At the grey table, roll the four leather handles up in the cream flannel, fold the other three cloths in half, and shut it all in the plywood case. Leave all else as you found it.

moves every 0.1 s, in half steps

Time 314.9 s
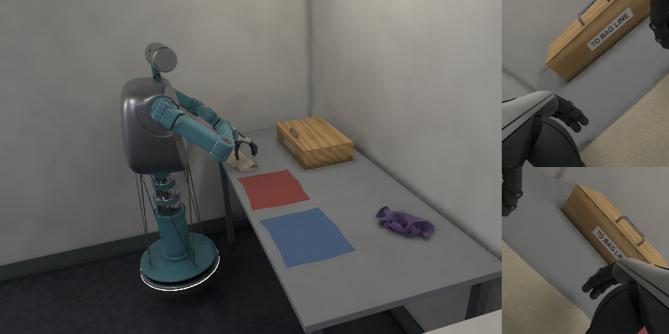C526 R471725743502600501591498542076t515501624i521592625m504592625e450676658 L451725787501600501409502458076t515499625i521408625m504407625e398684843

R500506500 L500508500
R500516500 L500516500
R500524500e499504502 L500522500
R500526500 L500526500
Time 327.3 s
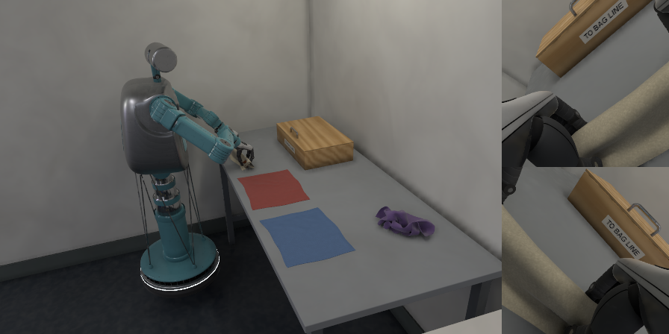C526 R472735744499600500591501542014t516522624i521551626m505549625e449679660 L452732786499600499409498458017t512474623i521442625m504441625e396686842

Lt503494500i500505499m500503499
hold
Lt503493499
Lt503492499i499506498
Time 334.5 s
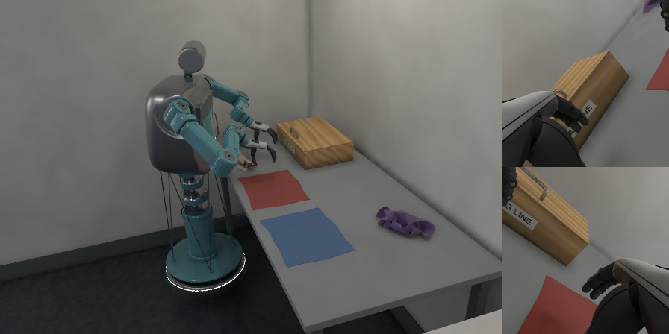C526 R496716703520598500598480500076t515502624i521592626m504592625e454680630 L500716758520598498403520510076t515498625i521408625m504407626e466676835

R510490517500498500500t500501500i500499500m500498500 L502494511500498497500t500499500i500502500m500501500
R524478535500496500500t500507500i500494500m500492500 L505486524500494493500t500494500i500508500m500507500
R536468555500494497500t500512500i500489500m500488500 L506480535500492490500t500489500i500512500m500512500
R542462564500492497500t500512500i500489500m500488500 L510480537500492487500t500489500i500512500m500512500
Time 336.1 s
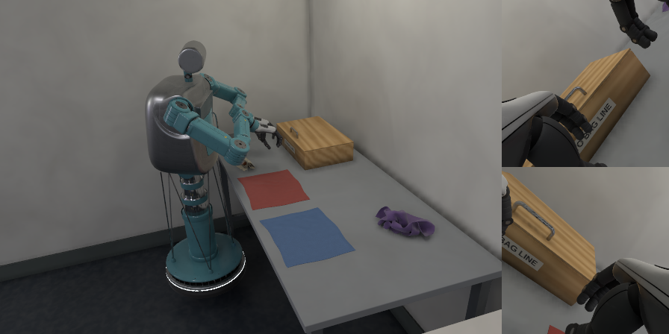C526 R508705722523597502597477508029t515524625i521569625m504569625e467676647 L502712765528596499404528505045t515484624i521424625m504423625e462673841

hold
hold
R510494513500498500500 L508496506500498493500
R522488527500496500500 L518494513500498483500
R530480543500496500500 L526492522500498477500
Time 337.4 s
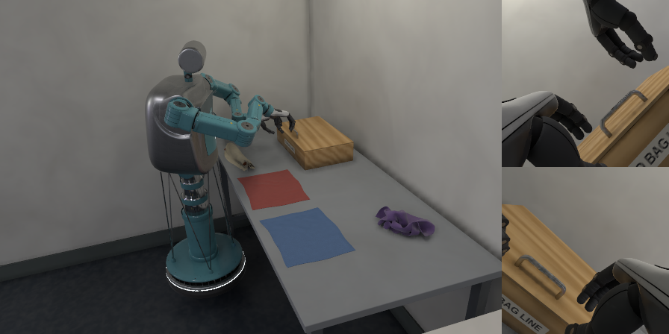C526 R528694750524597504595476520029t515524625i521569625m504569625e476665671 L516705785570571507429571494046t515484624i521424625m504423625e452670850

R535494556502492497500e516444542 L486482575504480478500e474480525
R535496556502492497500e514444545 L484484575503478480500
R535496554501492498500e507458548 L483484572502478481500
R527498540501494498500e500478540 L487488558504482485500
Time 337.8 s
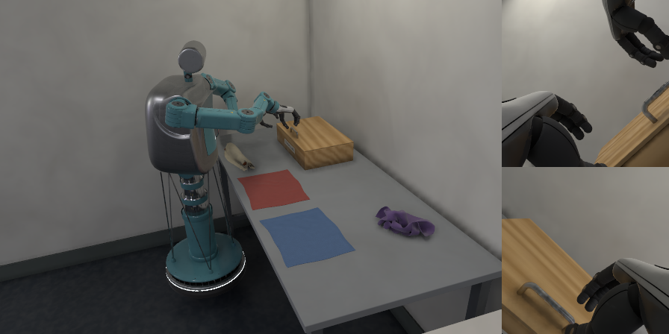C526 R535694762524597506594475525029t515524625i521569625m504569625e479654681 L512701801578560519442580486046t515484624i521424625m504423625e447665855

R518498526501496498500 L491492538503488490500
R509498512 L497494518
hold
L502500501
R500502500
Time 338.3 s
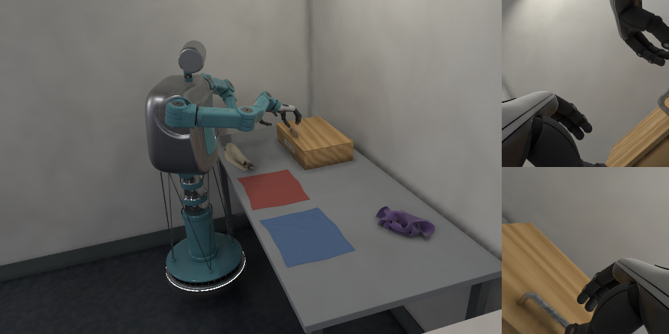C526 R537693764525597507593474526029t515524625i521569625m504569625e478653684 L512700805579557523445582485046t515484624i521424625m504423625e445664856

hold
R502506501
R505516504
R506526505
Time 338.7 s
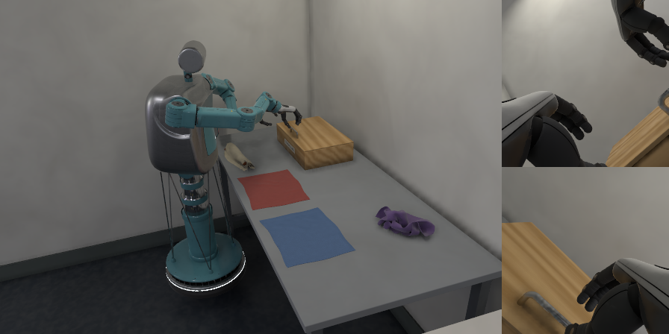C526 R537695765525597507593474526029t515524625i521569625m504569625e478654685 L512700805579557523445582485046t515484624i521424625m504423625e445664856

R508536506
R511540506
R511542506
R508536506
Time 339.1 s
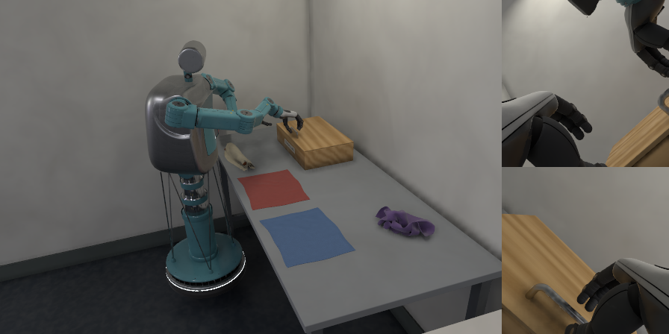C526 R539703766525597507593475526029t515524625i521569625m504569625e476658688 L512700805579557523445582485046t515484624i521424625m504423625e445664856

R506526505
R503514502
hold
R500502500
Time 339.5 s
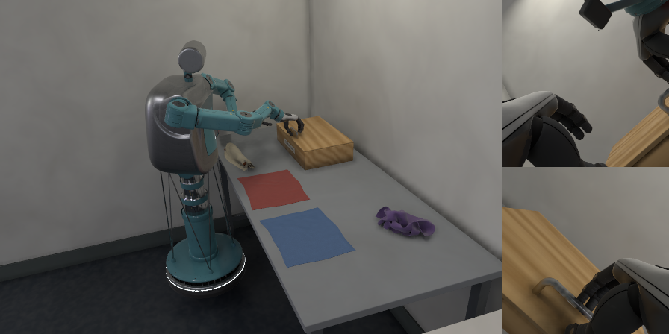C526 R540707766525597507593474526029t515524625i521569625m504569625e475660690 L512700805579557523445582485046t515484624i521424625m504423625e445664856

hold
hold
Rt500504499i500498500m500498500
Rt500507499i500496500m500496500
Rm500495500
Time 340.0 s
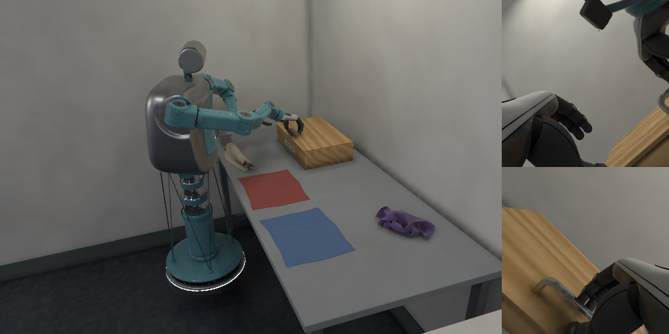C526 R540707766525597507593474526022t515529624i521566625m504566625e475660690 L512700805579557523445582485046t515484624i521424625m504423625e445664856

Rt500504500i500496500m500495500
Rt500503500i500496500m500495500
Ri500496500m500495500
Rt500503500i500496500m500495500
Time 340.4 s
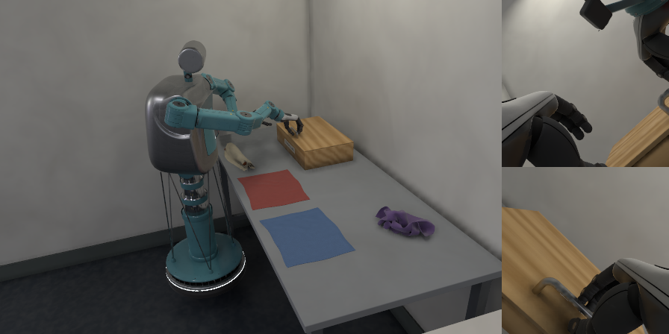C526 R540707766525597507593474526014t515532624i521562625m504560625e475660690 L512700805579557523445582485046t515484624i521424625m504423625e445664856

Rt500503500i500496500m500495500
Rt500503500i500496500m500495500
Rt500503500i500496500m500495500
Rt500504500i500495500m500495500
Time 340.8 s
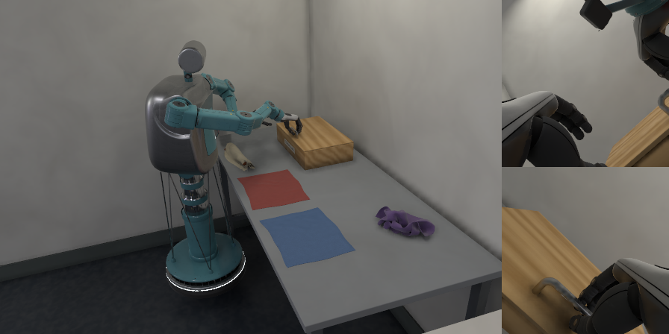C526 R540707766525597507593474526005t515536624i521557625m504554625e475660690 L512700805579557523445582485046t515484624i521424625m504423625e445664856

Ri500495500m500495500
Rt500504500i500495500m500497500
Rt500504500i500496500
Rt500504500i500497500
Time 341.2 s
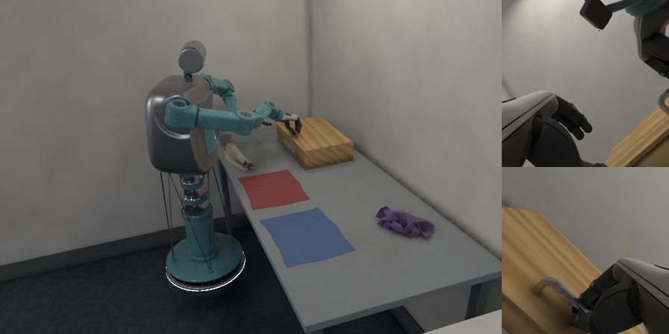C526 R540707766525597507593474526000t516539624i521553626m504551625e475660690 L512700805579557523445582485046t515484624i521424625m504423625e445664856

Rt500501499i500498499m500499499
Rt500507497i500494497m500497498
Rt501513495i499491496m501495498
Rt501515494i499490496
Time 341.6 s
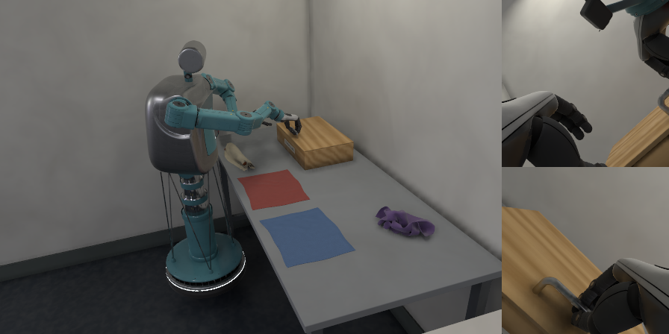C526 R540707766525597507593474526000t515541624i521551625m504548624e475660690 L512700805579557523445582485046t515484624i521424625m504423625e445664856

hold
hold
Rt501513495
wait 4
R500496500
hold
Ri499490496
hold
hold
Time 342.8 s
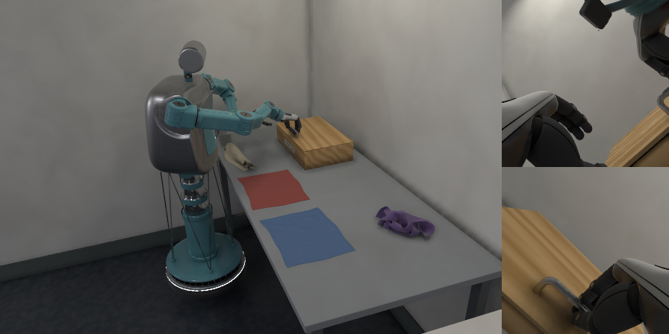C526 R540707766525597507593474526000t515541623i521551625m505548624e475660690 L512700805579557523445582485046t515484624i521424625m504423625e445664856

R502490501t502513495m500497498
R503480502
R505470504500500497500
R506466502501500496500
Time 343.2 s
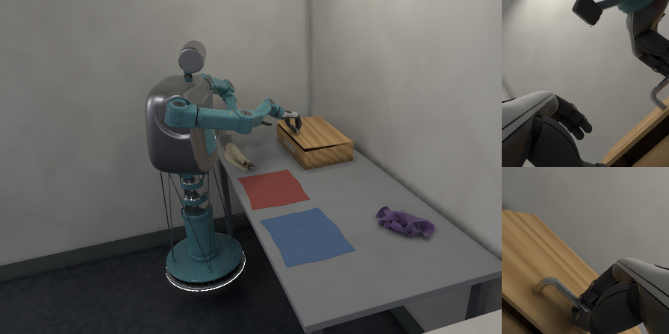C526 R541702767526596507593473526000t515541623i521551625m505547624e476658690 L512700805579557523445582485046t515484624i521424625m504423625e445664856

R508464503
R509464504501498498500e507476500
R509462504500498497500
R510464503501500496500
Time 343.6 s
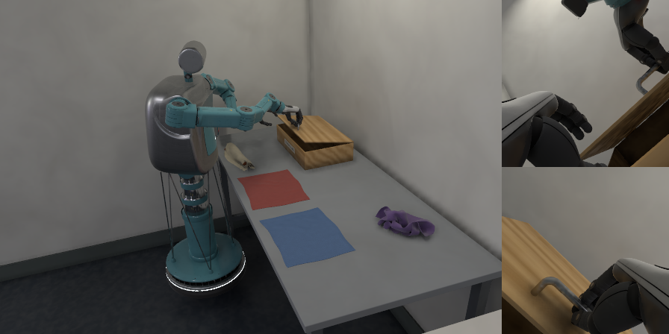C526 R543695767528596507592471526000t515541623i521551625m505547624e477654690 L512700805579557523445582485046t515484624i521424625m504423625e445664856

R512466504t501513495
R512468504501500498500
R509474504501500498500
R506482502
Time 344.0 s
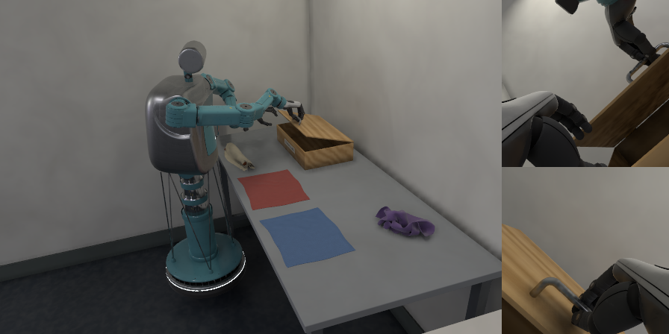C526 R546689768529595508592470526000t515541623i521551625m505547624e477651691 L512700805579557523445582485046t515484624i521424625m504423625e445664856

R502490501
hold
hold
L502486501499500502500t500497500i500502500m500502500
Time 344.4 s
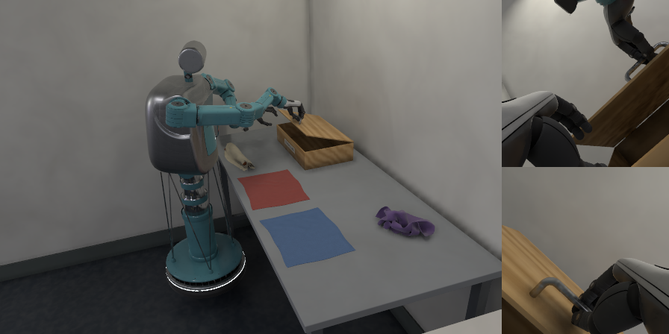C526 R546689768529595508592470526000t515541623i521551625m505547624e477651691 L512700805579558523445582485046t515484624i521424625m504423625e445664856

L503472502t500495500i500505500m500505500
L508458503499500504500
L514452505498500506500t500496500i500504500m500504500
L523464510498500506500t500499500i500501500m500500501
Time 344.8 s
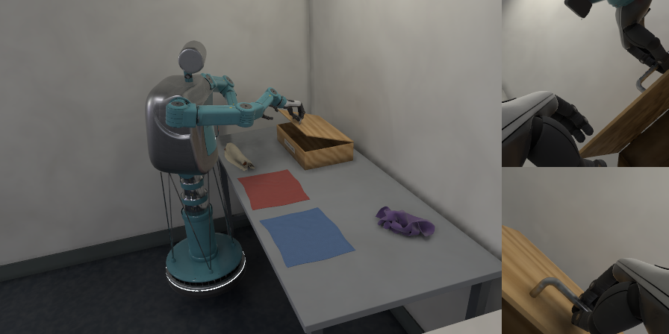C526 R546689768529595508592470526000t515541623i521551625m505547624e477651691 L514691806577560522442580483035t516479624i521429625m504428625e444659858

L536482512t500495500i500503500m500501500
L545500514t500501500i500499500m499500500
L548510513t500496499i500503499m500503499
L549514514t499500500i500499500m500502500
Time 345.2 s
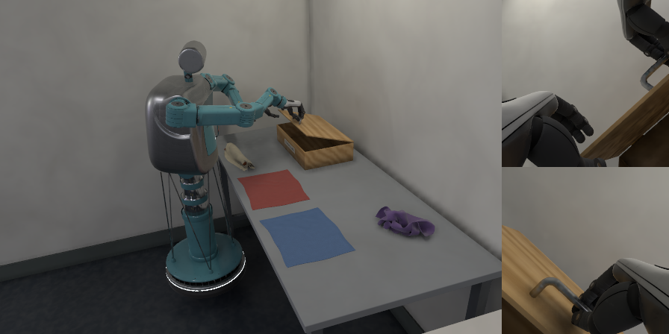C526 R546689768529595508592470526000t515541623i521551625m505547624e477651691 L524691809576561522441579483032t516476624i521430625m504429625e446657858

L548510513t500496500i500503500
L531498508t500492499i500505500m500502500
L512488504t500501500i500499500m500499500
L503488502m500499500
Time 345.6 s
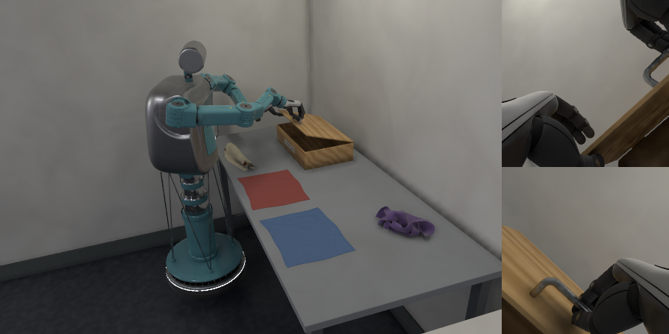C526 R546689768529595508592470526000t515541623i521551625m505547624e477651691 L530691811576561522441579483027t515473624i521432625m504430625e447657858

Lm500499500
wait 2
Rt501507498i500495498m500499500
Rt500499500i500499500m500499500
Ri500501500m500501500
Rt500499500i500501500m500502500
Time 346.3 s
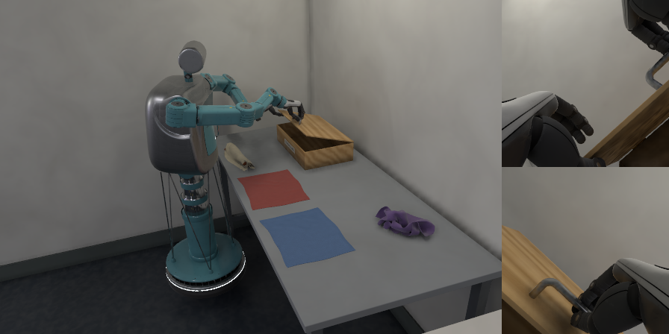C526 R546689768529595508592470526000t515539624i521552626m505547624e477651691 L530691811576561522441579483032t515477624i521429625m504429625e447656858

Rt500499500i500502500m500503500
Rt500498500i500503500m500503500
Rt500491500i500510500m500513501
Rt500483499i500515500m500516500
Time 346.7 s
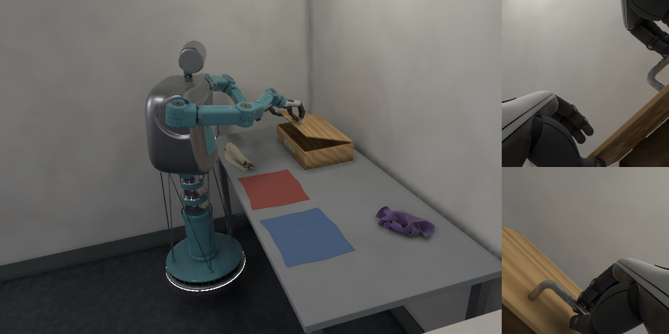C526 R546688768529595508592470526004t515535624i521556625m505553624e477650691 L530691811576561522441579483034t515478624i521429625m504429625e447657858

Rt500476499i500519500m500520501
Rt500486500m500515501 Lt500498500
Rt500496501i500507500 Lt500497500
R500502500 Lt500496500
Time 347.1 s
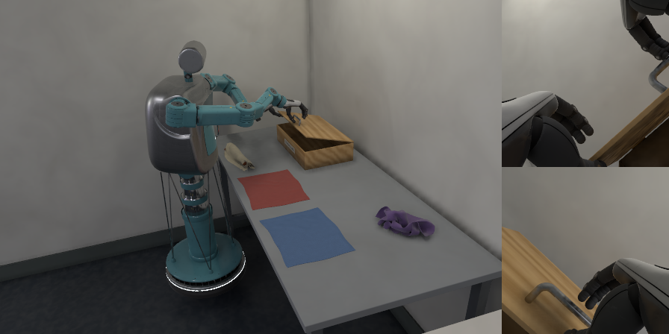C526 R546688768529595508592470526041t515517624i521574625m505573626e477650691 L530691811576561522441579483036t515480625i521429625m504429625e447657858

Rt500502501 Lt500494500
hold
Rt500501500 Lt500493499
hold
Lt501493499
Rt500499500
Lt501493499
Rt500498500
hold
Lt500492498
Rt500497500
hold
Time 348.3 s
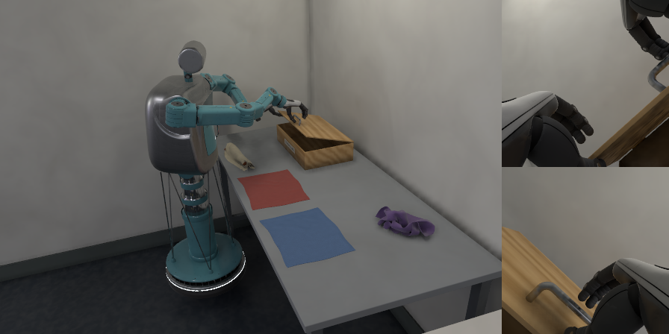C526 R546688768529595508592470526038t515521624i521574625m505574626e477650691 L530691811576561522441579483033t515477624i521429625m504429625e447657858

hold
R496488499
R491474496t500496500e507476488 Lt500492499
R484462491e511462478
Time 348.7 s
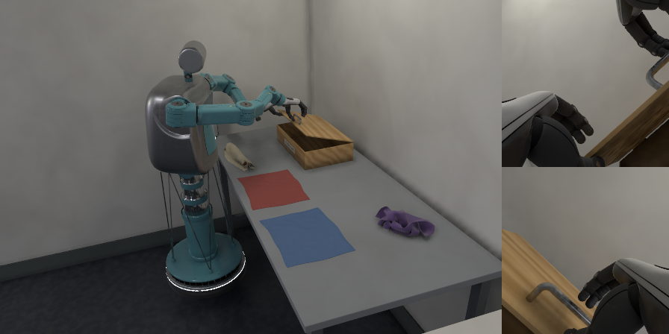C526 R544685768529595508592469526041t515518624i521574625m505574626e478648690 L530690811576561522441579483030t515474624i521429625m504429625e447657858

R480458483500502500500t500500501e512464471
R474466471499504502500t500502500 Lt501497500
R473476460498504503500 Lt501498500
R472482454499504504500 Lt501499500
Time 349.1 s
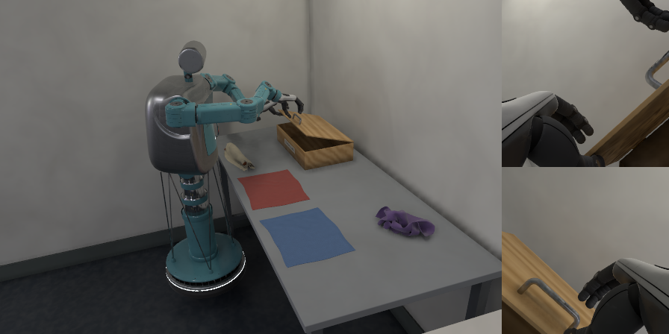C526 R539678761529596507593470524040t515519624i521574625m505574626e480643682 L530691811576561522441579483029t515473624i521429625m504429625e447657858

R474484455499506504500e506480455 Lt500499500
R478490466e505474466 Lt501500500
R486494479e502476477 Lt501500500
R494498488499502502500
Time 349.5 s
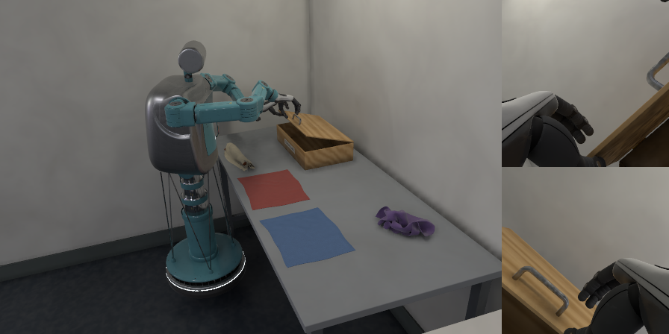C526 R535676755528596506593472521040t515519624i521574625m505574626e482639674 L530691811576561522441579483032t515476625i521429625m504429625e447656858

Lt500499499
hold
hold
Lt500498500
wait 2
R499502502 Lt500497500
